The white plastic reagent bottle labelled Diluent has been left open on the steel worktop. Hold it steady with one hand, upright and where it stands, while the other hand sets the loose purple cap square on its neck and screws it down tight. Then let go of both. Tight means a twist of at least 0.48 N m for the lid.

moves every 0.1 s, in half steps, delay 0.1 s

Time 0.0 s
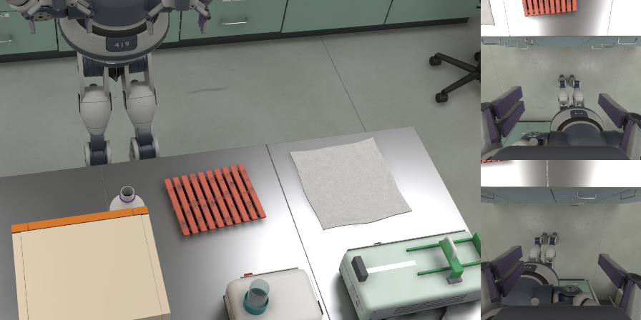C550 R426799589500600500404500474120e372774613 L496799599500600500404500473120e533770648

hold
R500510496502500500500 L500510496502500500500e489494511
R503528492504500500500e502528480 L503530492504500500500e491506507
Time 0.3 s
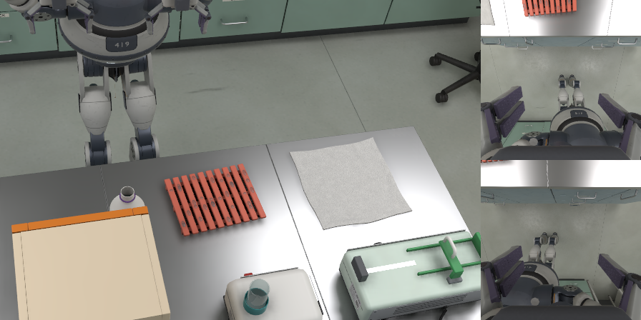C550 R426799589500600500404500474120e372774613 L496799599500600500404500474120e533770648

R504554486506500501500e502556462 L501548492e508538487
R507574479508500503500e506572452 L500548496e526566469
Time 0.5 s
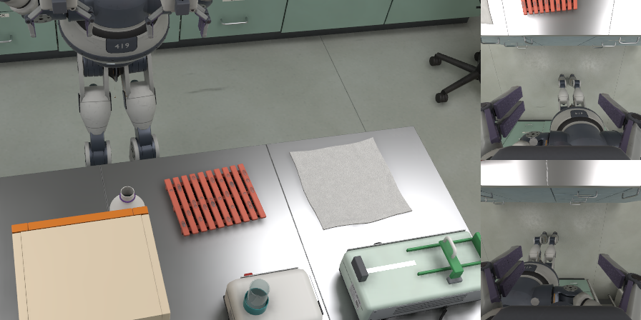C550 R427805588500600502404500474120e372779609 L496805598500600502404500474120e532772648

R507572477510500503500e509568457 L500532504498500500500e526568469
R506546485508500503500e509544473 L499510510496500500500e516544482
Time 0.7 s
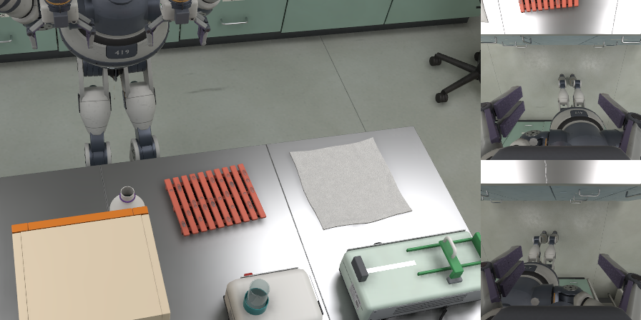C550 R427812585498600505404500474120e373786604 L496808597500600501404500474120e535779644

R503518494504500500500e503518488 L497498510
L499496506498500500500
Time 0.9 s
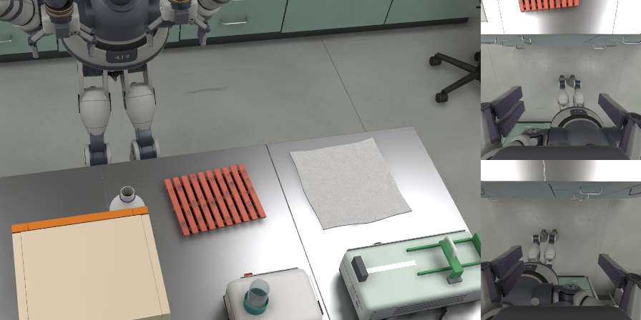C550 R428814585498600507403500474120e373788603 L496808599500600500404500473120e536782644

R500502500 L500500502
hold
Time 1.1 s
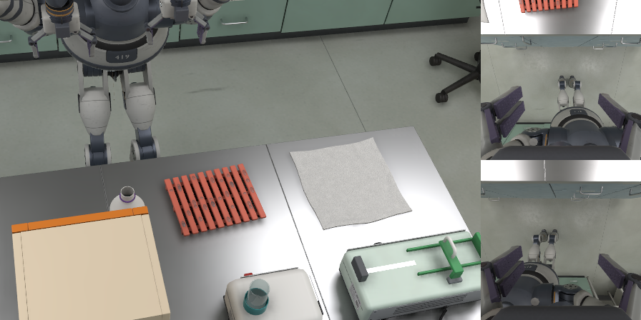C550 R428814585498600507404500474120e373788603 L496808599500600499404500473120e536781644

hold
R506506485496496498460 L500510480492504501500
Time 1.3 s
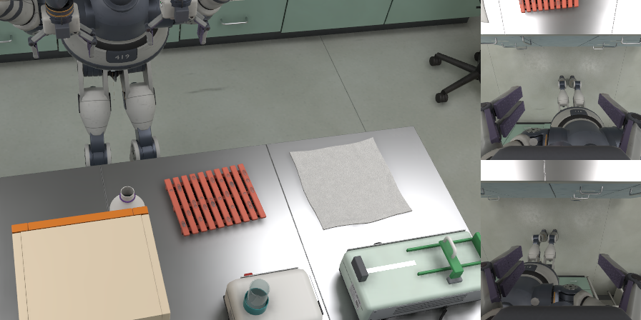C550 R428815585498600507404500474120e373788603 L496808599500600500404500473120e536781644

R512512467491494493460 L503520458484508502500
R520520448485490490460 L504530430473514505500
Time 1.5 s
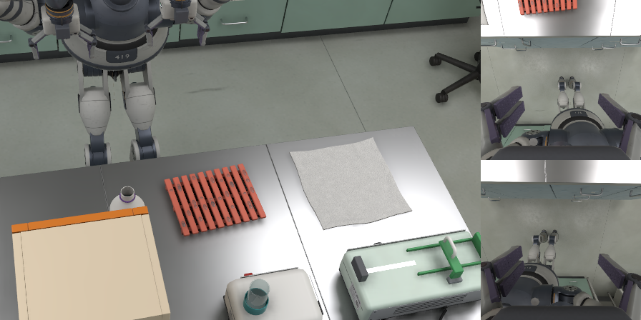C550 R429815582500600505404501472120e373789602 L496810596499600495403498476120e537782644

R524524436481488488500 L506536416465518506500e530526485
R529530427476486485500 L505538408461518505500e539540476
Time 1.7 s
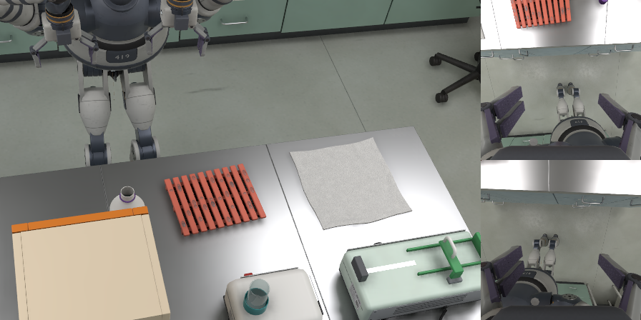C550 R430817578502600501405502469119e373789602 L496812590498599488402495480120e538783643

R532534419472484483460 L505540406459518505500e543548473
R532536415470484480472 L503538406459518505500e544554469
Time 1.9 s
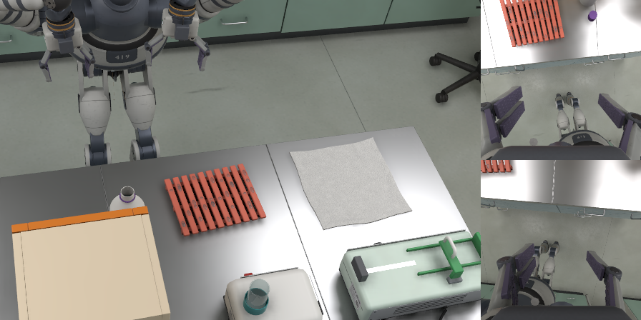C550 R434821569508599492407505463080e373792599 L497817579494596473401491488120e543788639

R534538413472482481500 L501538405459520507500e543554475
R534538415472482481500 L501538405459520507500e538550482
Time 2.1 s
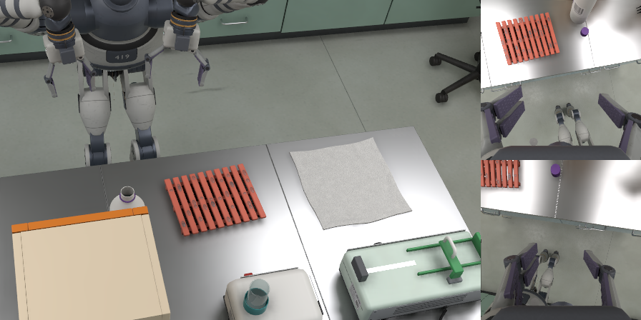C550 R437824561515598484410507457069e372794597 L497820570491592462401488496120e547793636

R536540416472482483500 L501540405457520507500e534546486
R536540418470484482500 L499540407459518505500e532550486
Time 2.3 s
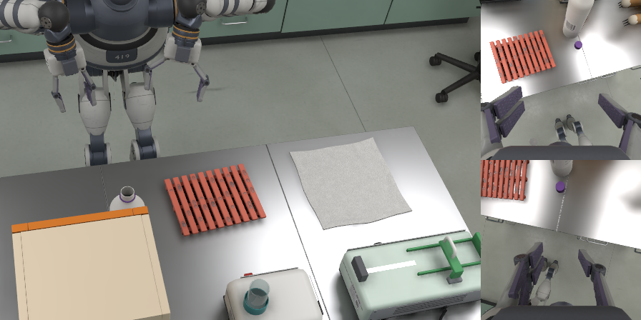C550 R440828553522595477413508451063e371798595 L497824561486586451401486504120e550798635

R536542418470484480500 L495538407457518507500e528548485
R536546418470482480500 L495538407459518507500e524544487
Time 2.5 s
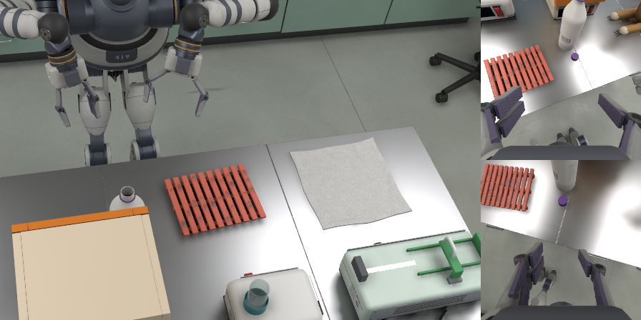C550 R444832545528591470416508446063e371801592 L497828552481579441402486512120e552802633

R536546420470482480500 L493538409459520507500
R537546424470482480500 L490538410459520505500
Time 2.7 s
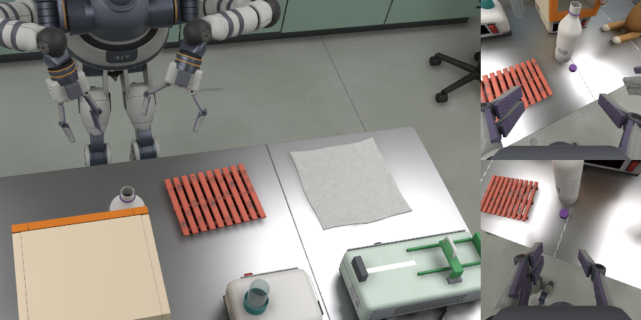C550 R447836537536586464420508440063e370805590 L496831544476571433403486520120e553806632

R539550426472484481500 L490540410457518507500
R539554428472484481500e495554475 L486540410457518507500
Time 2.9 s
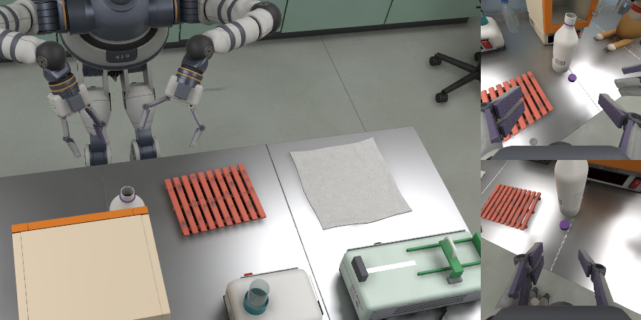C550 R451841530543580459424507436063e370809588 L495835535470561427405487528120e554811629

R538556432472484481500 L484540412459518507500
R537554440474484483500 L480540411459518507500
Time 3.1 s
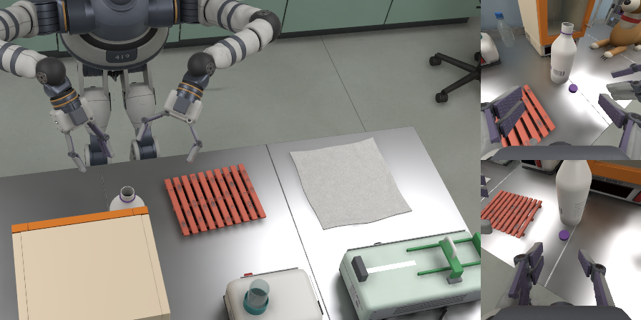C550 R455846524549574455428506431063e370814586 L494839527464551422407490535120e554816626

R532550449476486483500 L476538415459518507500e483574458
R529546461478488485500 L477536425461516505500
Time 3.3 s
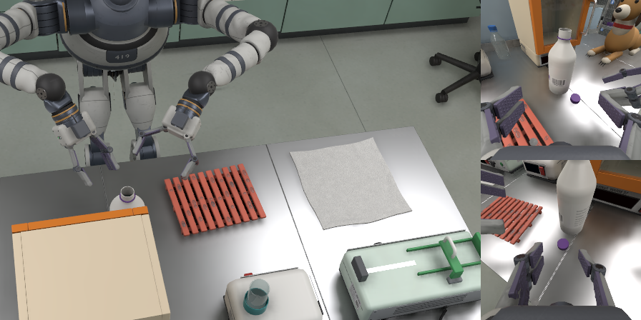C550 R458851519555568452432504427063e370818584 L491843518458540418410493542120e552822622

R524544469481490488500 L477532435467514504500e474566465
R521536476485490490500 L478522449473512505500e472552468
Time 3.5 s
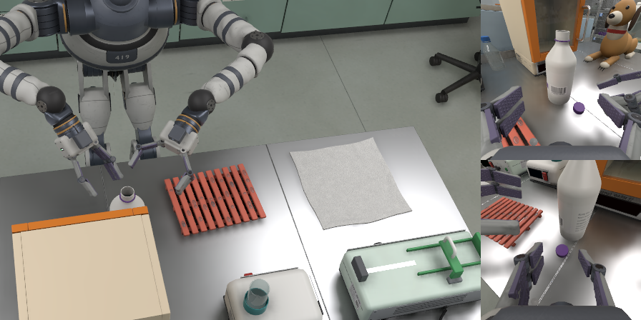C550 R461856516560563450434502425063e371822583 L489846512454530417412496548120e550829618

R516528484489492493500 L483516460479508504500e475536477
R511518491493496495500 L491510475486504502500e484520486
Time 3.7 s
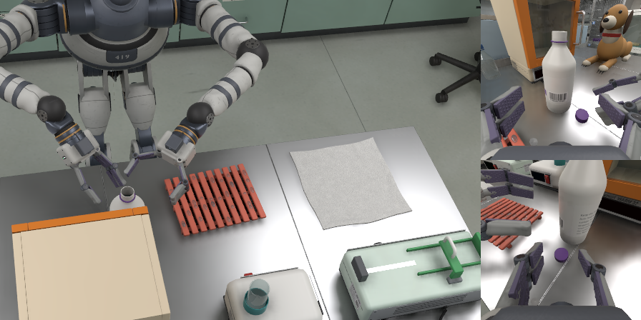C550 R462859514563559449437501423063e371824582 L487848508450524417414499551120e547832616

hold
L502500496
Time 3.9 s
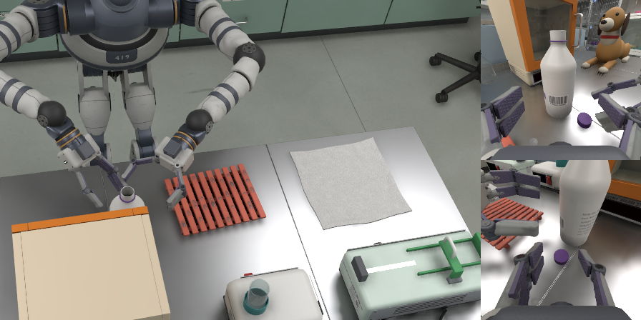C550 R463859513563558449437500422063e371825582 L486848507450521416414500551120e546833615

hold
hold
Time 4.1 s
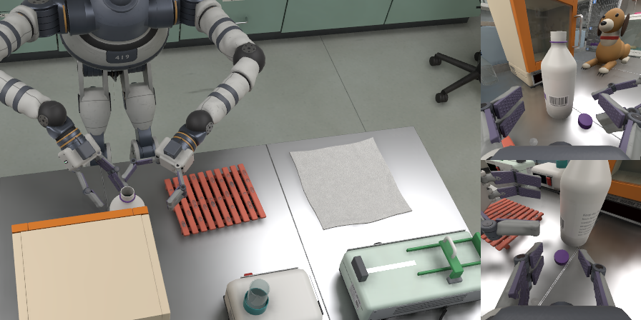C550 R463859513563558449437500422063e371825582 L486848507450521416414500551120e546833615

hold
R505512495500500500494 L488508480500500500494
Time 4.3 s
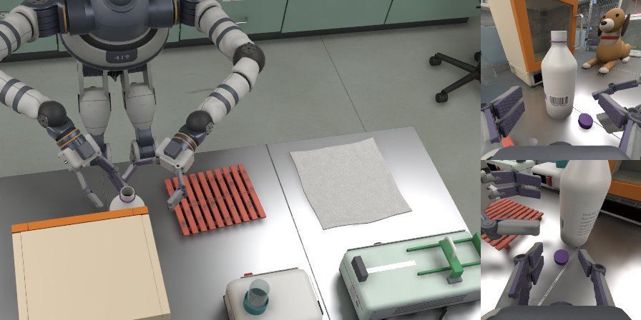C550 R463859513563558449437500422063e371825582 L486848507450521416414500551120e546833615

R509526491 L477514459
R512536487500502500500 L468516444
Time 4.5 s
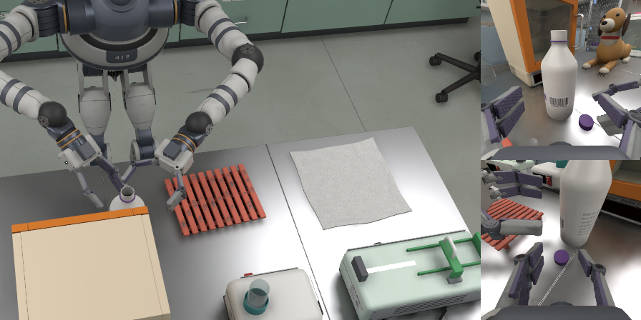C550 R464861513563558449437500422063e372826581 L484849504450521416414500552120e543835613

R512534487 L471514440
R511530489 L474510445
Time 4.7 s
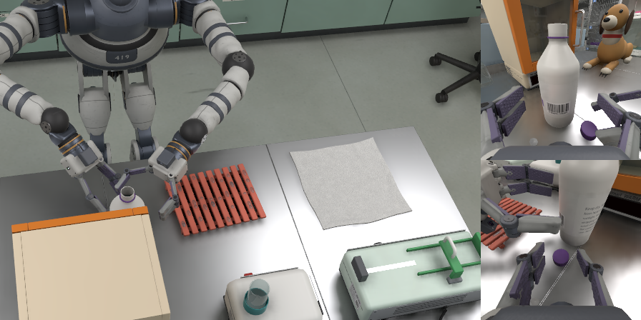C550 R465865511563558448436500423057e374827580 L481851498449521417415500552114e536840609

R511526491 L476508449
R509520493 L479504457
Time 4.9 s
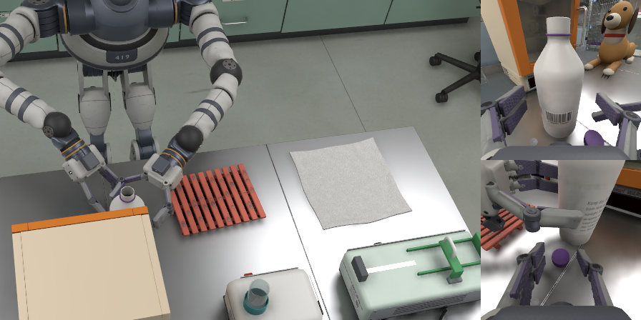C550 R466867510563558448436500423057e375828579 L479851493449521417415500552114e528843606

R505516495 L484502468
R502510496 L490504483
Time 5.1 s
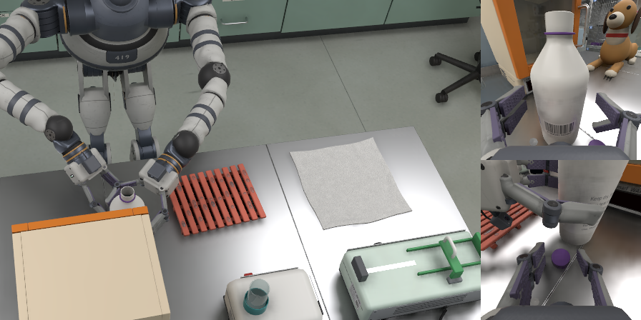C550 R467869510563558448436500423057e376828579 L477852490449521417415500552114e521844604

hold
hold
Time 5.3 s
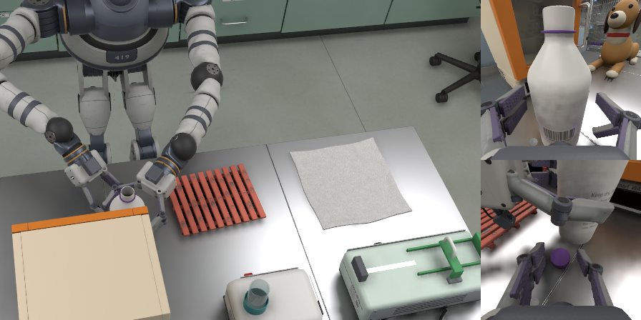C550 R467870510563558448436500423056e376829579 L477852489449521416414500552114e519844604

R500500500498500500460 L500500498500498500460
R500500500498500500460 L500498498500500500460
